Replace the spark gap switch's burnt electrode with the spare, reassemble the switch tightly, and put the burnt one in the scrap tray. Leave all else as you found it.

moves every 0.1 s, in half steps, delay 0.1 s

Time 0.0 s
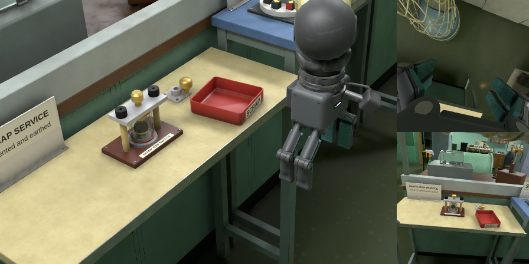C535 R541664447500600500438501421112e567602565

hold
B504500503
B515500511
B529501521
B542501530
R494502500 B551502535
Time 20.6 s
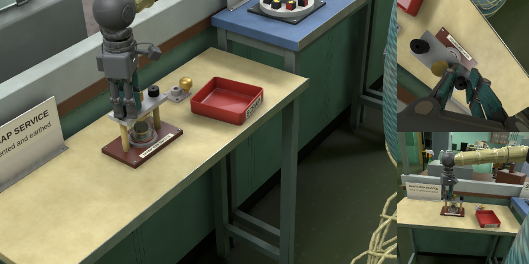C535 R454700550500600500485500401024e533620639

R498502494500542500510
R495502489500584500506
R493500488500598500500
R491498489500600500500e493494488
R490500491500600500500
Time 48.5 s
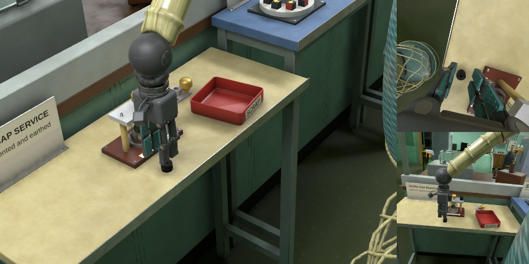C535 R472713533500600500422500563036e530578608

R498430546
R497428562
R498434572
R495442578e549474556
R496458580e543482551
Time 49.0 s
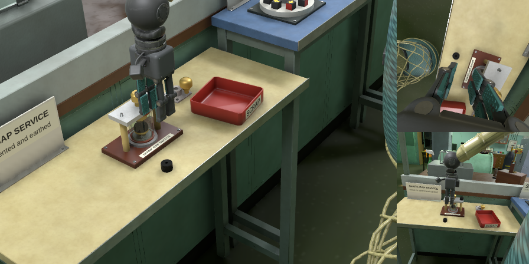C535 R471694549500600500422500563036e542569623

R495474578e536494550
R495494576e530504546
R496508573e523510540
R498524557
R497536540
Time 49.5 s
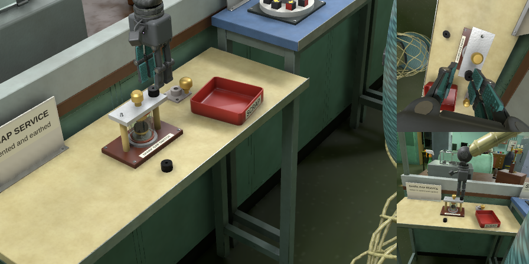C535 R470691570500600500422500563036e550571635

R498542522
R499538507
R500526500
R500512500
hold
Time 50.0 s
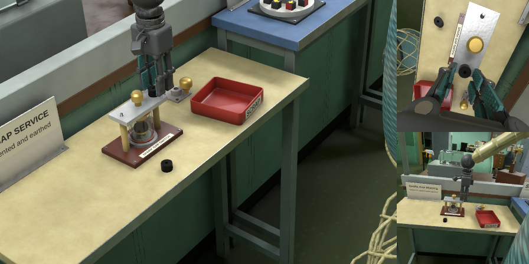C535 R469700574500600500422500563036e548575636

hold
R499500498500500500464
hold
hold
R500498500
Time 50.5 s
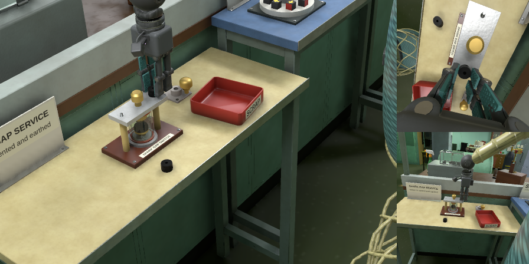C535 R469700574500600500422500563025e547575636

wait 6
R500496500
hold
hold
R496496502501456502500
R493496503501410502500
R491496504501396502500e501538530
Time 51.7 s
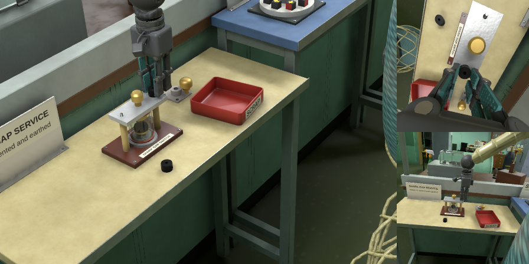C535 R469700574500600500410500543024e548579640

R490496502501396502500e499536524
R490498498501396502500e498538522
R490498496501396502500e497538519
R491498495501396502500e498532516
R492498492501396502500e497532514
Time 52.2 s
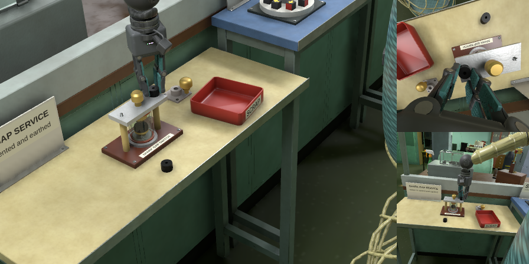C535 R466700574500600500415500447024e547589645

R494498492501396502500e496532512
R496498491500396500500e498528510
R497498493500420500500
R499498498500462500500
R500498500
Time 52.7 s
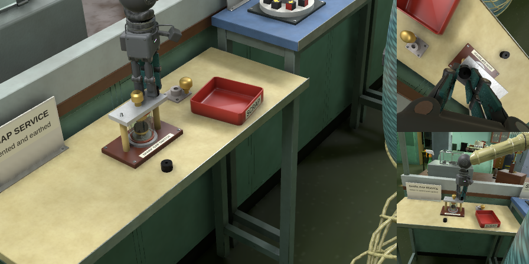C535 R464700572500600500484500401024e546596647

hold
hold
R500498506500544500510
R501498513500590500506
R504498514500606500500
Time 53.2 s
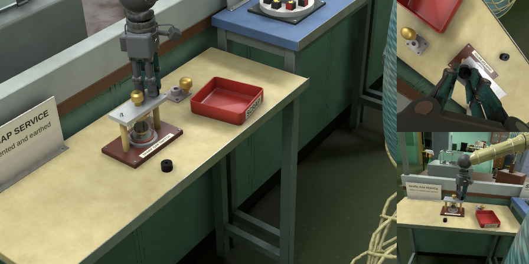C535 R464700572500600500473500404026e546595647

R508500510498606501500
R511500506498604501500e505464487
R512500504499604498500e504460483
R512498502499604498500e503462481
R513500501500604500500e502464480
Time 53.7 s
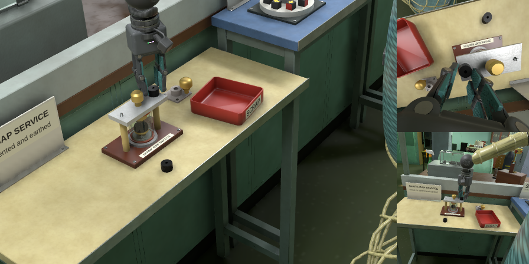C535 R467700575500600500402500481031e548584643

R514498498500604500500e503458475
R513498495498604501500e500456470
R511498491498604501500e498456464
R509500490499604498500e496456458
R508500488499604498500e493456451
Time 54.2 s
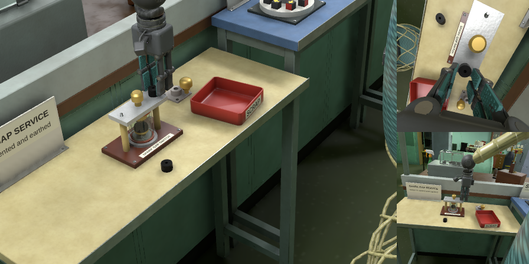C535 R470700574499600500424500565031e548574637

R505500487500606500500e493454447
R503498486500608500500e493454440
R500498485498608501500e491454432
R498498484498610501500e492456428
R495498487499610498500e490460424
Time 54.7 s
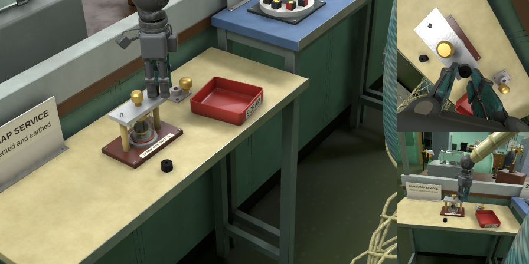C535 R471700571499600500527500596031e546559617

R491500489499608498500e489464420
R489500489500608500500e488468418
R493500494500566500470e495482450
R503498501500478500500e502506516
R510500509500414500500
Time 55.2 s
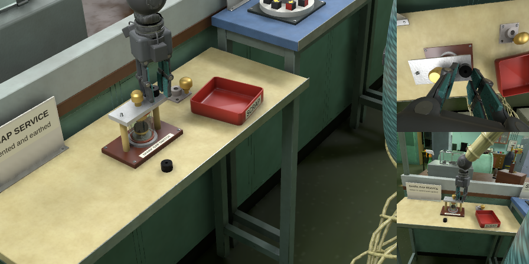C535 R469700568500600500587500549031e544554604

R511500515500394500500
R507500512501390502500e511538580
R505500513503390501500e511540573
R503500512500392500500e510546572
R499498513500392500500
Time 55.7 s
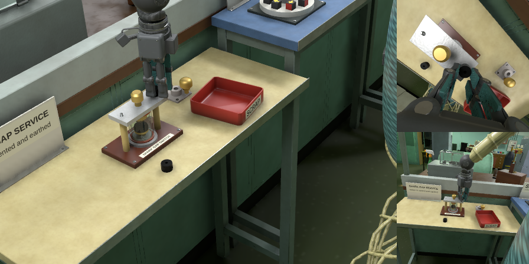C535 R471700571499600500514500599024e546562622

R496498512502392499500
R494498511502394499500
R493500509500396500500e505544543
R490500508501398502500
R490500506501396502500
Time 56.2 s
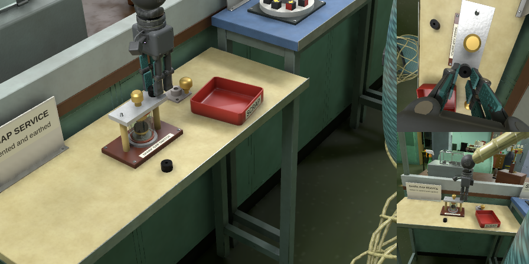C535 R469700574500600500416500555024e548578639

R488500503501396502500
R487500501503396501500
R488500498503396501500
R488500496501396502500e496528512
R489500494501396502500
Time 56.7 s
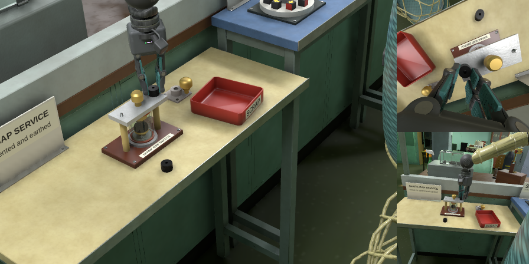C535 R466700575501600500405501469024e548588645

R491500493501396502500
R492500490501396502500
R494500490501398502500
R497500493499432503500
hold
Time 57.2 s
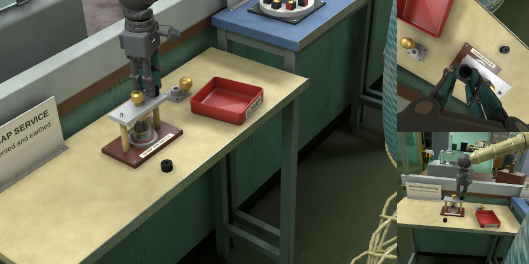C535 R464700572500600500481500402024e546597647

R500500500500496500500
hold
hold
R501500508498544501510
R505500511498590501506
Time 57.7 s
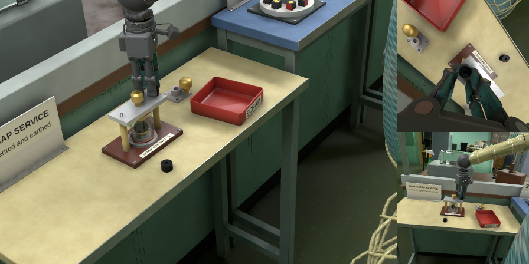C535 R464700572500600500481500402025e546596648

R506500510500604500500
R509500507500604500500e504466488
R511498506500604500500e505462487
R513498505498604501500e505464487
R514500503498604501500e504464483
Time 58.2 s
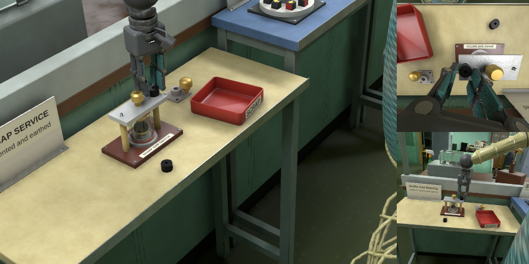C535 R466700575500600500408500462030e548587645

R513500499497604499500e502460478
R511498495499604498500e502456473
R513498495499604498500
R512498493500604500500
R510498492500604500500
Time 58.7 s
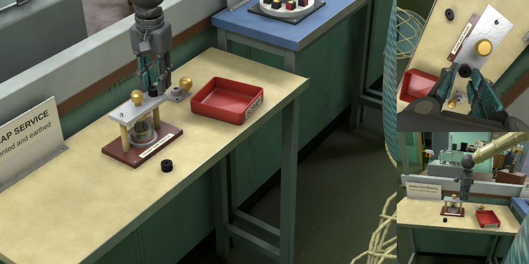C535 R470700574500600500418500557030e548575637

R507500486498604501500e494456455
R505500485498606501500e492452445
R503498486499610498500e492452438
R501498487499610498500e490456435
R496500486500608500500e491456430
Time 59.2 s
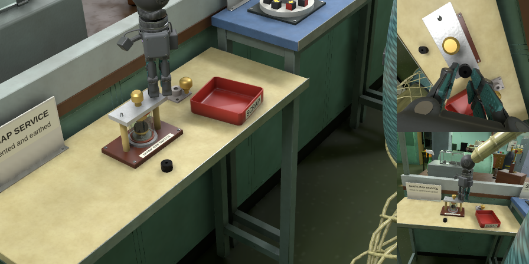C535 R471700571500600500507500600030e546563622

R495500487500608500500e490458424
R493500488500610500500e489462422
R490498491500610500500e489468422
R494498496500566500470e495480450
R503500501500478500500
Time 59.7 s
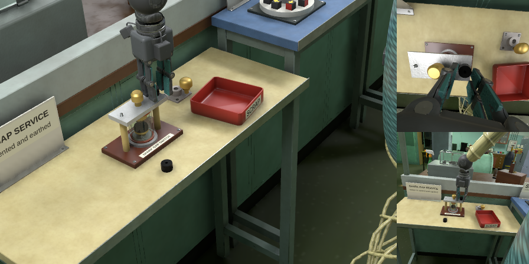C535 R469700569500600500588500548030e544554603

R509500507500414500500e510524565
R509500511500392500500e511534580
R507500512500388500500e511542584
R504500514500388500500e512546582
R502500514500390500500e511548573
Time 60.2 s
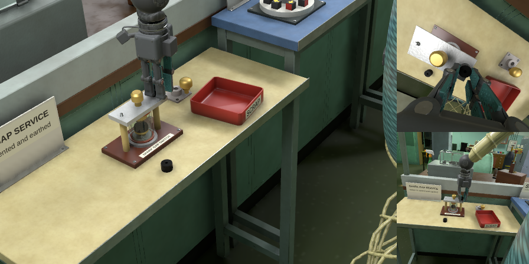C535 R471700571500600500525500597024e546563623

R497500514500390500500e509550568
R495500513500390500500
R494500511501392502500
R490500508501396502500
R490500506501396502500
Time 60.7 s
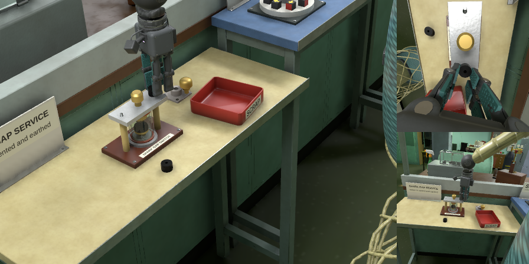C535 R470700574500600500429500571024e548577639

R487500505501394502500e501540528
R488500503501396502500
R487500499501396502500
R488500496501396502500
R489500494501396502500
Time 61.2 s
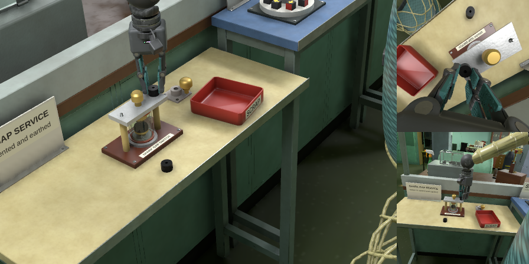C535 R467700575501600500401501488024e548586644

R491500493501396502500
R492500490501396502500
R494500490501396502500
R495500489501398502500
R499500492501432502500
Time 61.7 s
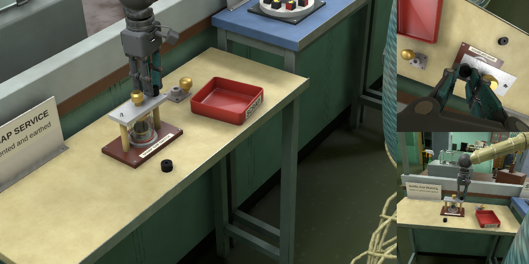C535 R464700573500600500457500410024e546595647

hold
R502500499500496500500
hold
hold
R503500507500546500510e503482497
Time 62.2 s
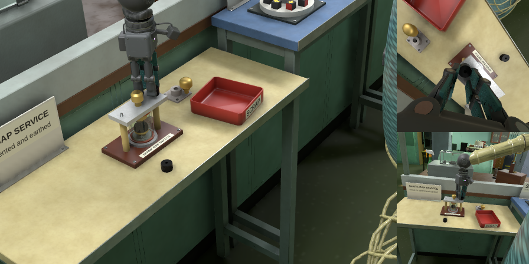C535 R464700572500600500486500401024e546598648

R507500512498590501506e507470495
R509500511498604501500
R508500510499604498500
R509498507499604498500
R512498504500604500500
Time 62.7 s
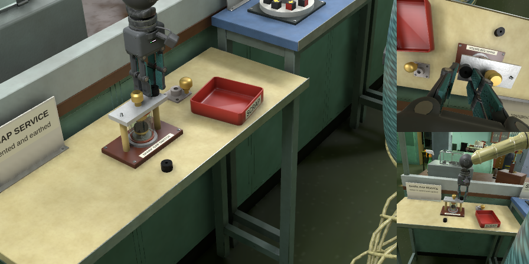C535 R465700575500600500417500444030e548589646

R513498501500602500500
R513498499498600501500e504460479
R512500497498600501500
R511500495500602500500
R512498493499604498500
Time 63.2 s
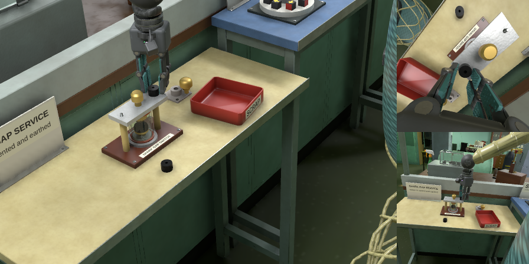C535 R469700575499600500407499538030e548579640

R511498489497604499500
R509500490500604500500e494452455
R505500487500606500500e492448443
R502498484500608500500e491452441
R500498485499610498500e492456438
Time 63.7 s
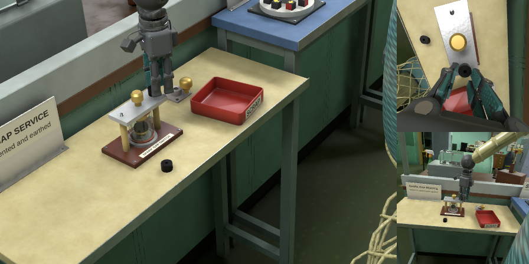C535 R471700572500600500483500599030e547566627

R497498488497610499500e491456432
R495500487498608501500
R492500486500608500500
R489500489500608500500
R491500495500574500470
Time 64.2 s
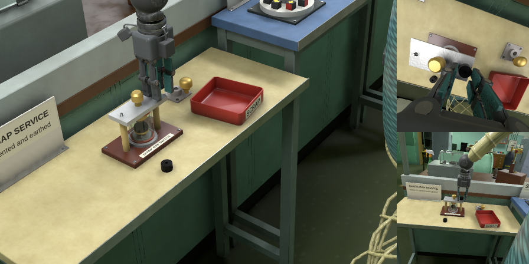C535 R470700569500600500577500563030e544556607

R503498501500488500500e502500506
R509498507500418500500
R509498511500394500500
R507498512501390502500e511540578
R504498514501390502500e511542573
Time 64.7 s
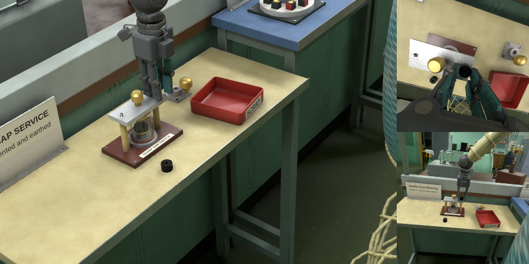C535 R471700570500600500556500583024e545559616

R502498514500390500500e512546571
R499498513500390500500e509548563
R495498513502390499500
R494498511501394502500
R491498510501396502500
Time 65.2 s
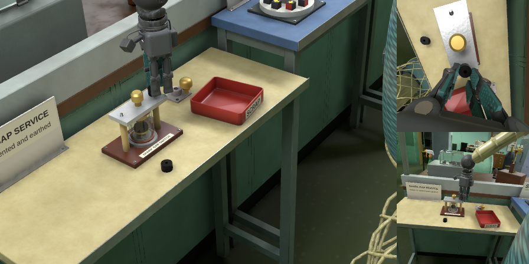C535 R471700574500600500446500584024e548575637

R490498506501396502500
R489498505501396502500e500538526
R488498503501398502500
R487498501501400502500
R488498498501400502500
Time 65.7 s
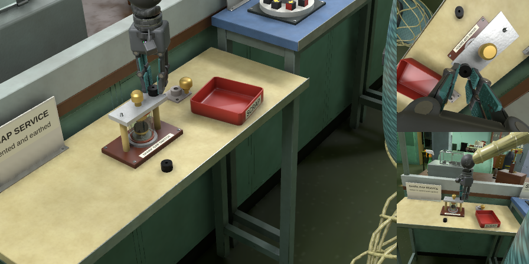C535 R467700575501600500400501501024e548586645

R490498496501398502500
R491498493501396502500
R492498490501396502500
R494500490501396502500
R495500489501396502500
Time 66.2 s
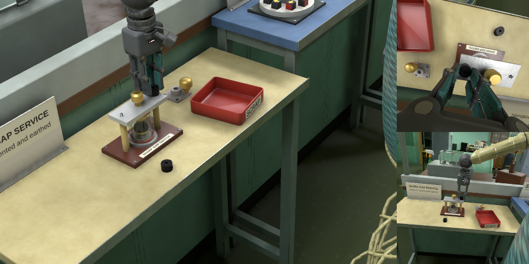C535 R464700573500600500444500417024e546595648

R499500492500424500500
R501500497500466500500
hold
hold
R503500507500546500510e502482495
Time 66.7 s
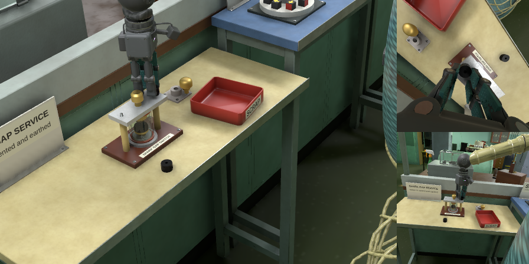C535 R464700572500600500486500401024e546598648

R505500513498590501506e506470493
R509498511498604501500
R510498509498604501500
R511500506499602498500
R510500504499600498500
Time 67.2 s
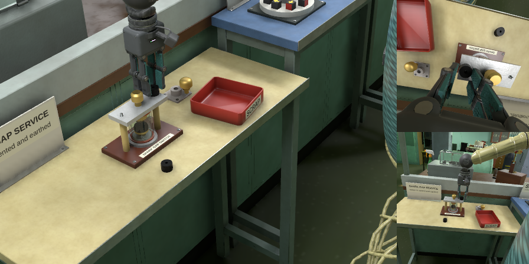C535 R465700574499600500423499436031e548591647

R512500502500600500500
R513498499500600500500
R514498496498600501500e502460478
R513498495498602501500e502456473
R512500493499604498500e500458470
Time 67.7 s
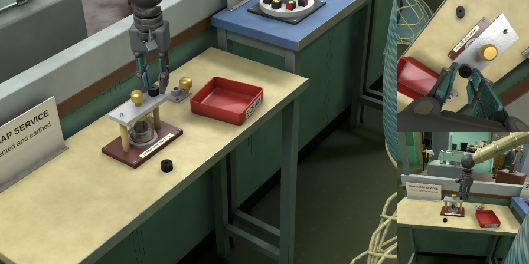C535 R469700575499600500407499536031e549579641

R510500492499604498500e496460465
R507498491500604500500e496456458
R505498487500604500500e493454453
R505498485498604501500e494456448
R500500485498606501500e491454441
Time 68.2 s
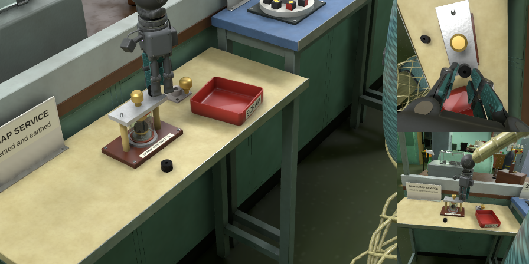C535 R471699572500600500480500598031e547567629

R498500486499608498500e490456435
R495498487499608498500e488458429
R493500488500608500500e489460427
R492500490500608500500e490464424
R491500495500588500470e494474438
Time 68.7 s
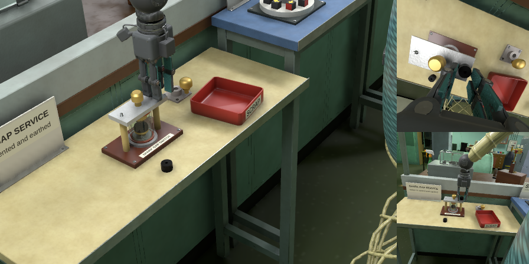C535 R470700569500600500575500567031e544556609

R498498501500506500500e500498496
R509498505500428500500e507522553
R511500511500396500500e511534578
R509500511500390500500e511542580
R505498513500390500500e512544577
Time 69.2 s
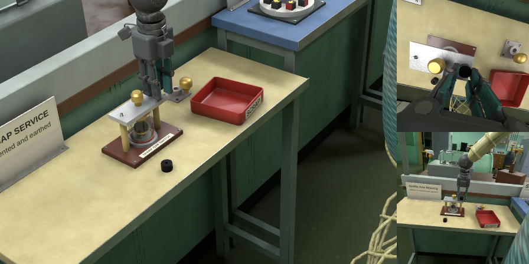C535 R471700570500600500550500586024e546561620

R504498514500390500500
R499498513501392502500
R496498512503394501500
R494498511503396501500
R493498509503396501500e505540537
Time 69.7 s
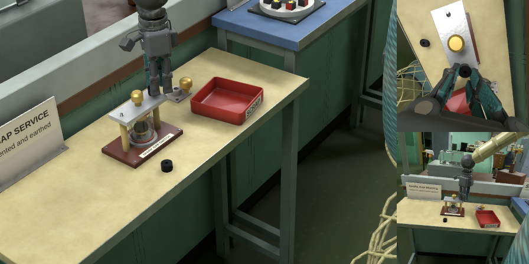C535 R471700573500600500451500587024e548575637

R490498508501396502500e503534529
R490498506501398502500e503534527
R489498505503398501500
R488498503501400502500
R488500498501400502500
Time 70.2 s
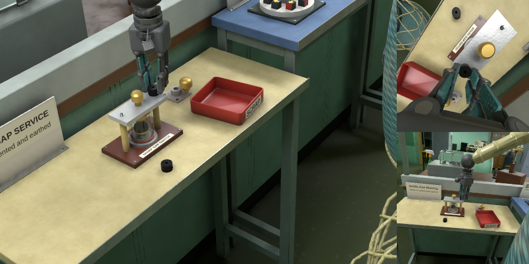C535 R468699575501600500400501507024e548586645

R488500496501400502500
R489500494501400502500
R491500493501398502500
R492500490501398502500
R494500490499396503500
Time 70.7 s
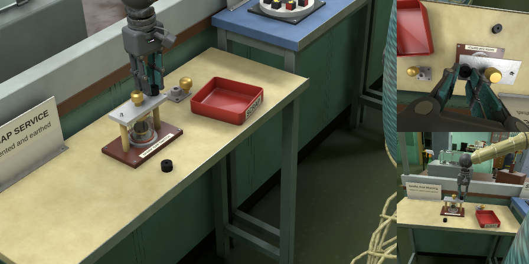C535 R464699574501600500438501422024e546595648

R496500491499410503500
R500500496499450503500
R500500500
R501500502500498500500
hold
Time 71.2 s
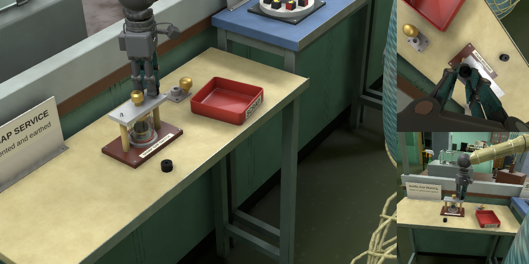C535 R464699572500600500485500401024e546598648

hold
R503500507500546500510
R505500511498590501506e507472495
R507500512498604501500
R510498509500604500500
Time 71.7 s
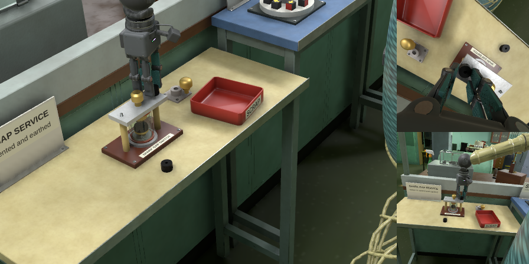C535 R464700574499600500446500416030e547594648

R511500506499604498500
R510498504497600499500
R512500504498600501500
R513500501500600500500e502460480
R514498496499598498500e501458476
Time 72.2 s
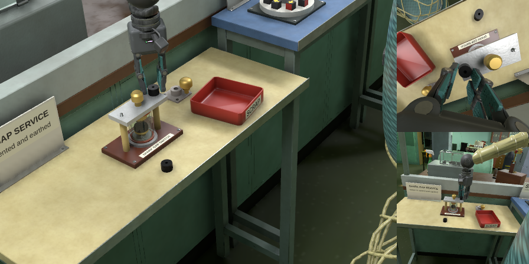C535 R467700575499600500400499498030e549585645

R512498493499598498500
R510500494500600500500
R510498492500602500500
R508498488498604501500
R505500487498604501500e494454455
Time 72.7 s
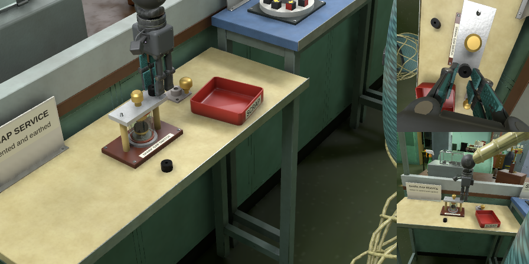C535 R470699574500600500442500581030e548574636

R505500487499604498500e492452445
R501498487499606498500e491454441
R498498486500608500500e490456439
R495498487500608500500e490458433
R493500488498608501500e489460427
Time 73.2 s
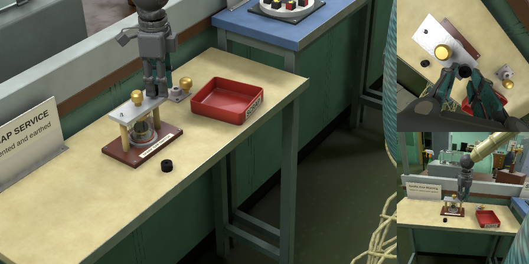C535 R471699570500600500539500592030e546561620

R491500489498610501500e490462424
R490498491499594498470e490470433
R499500498500514500500
R509500505500432500500
R511500511500396500500
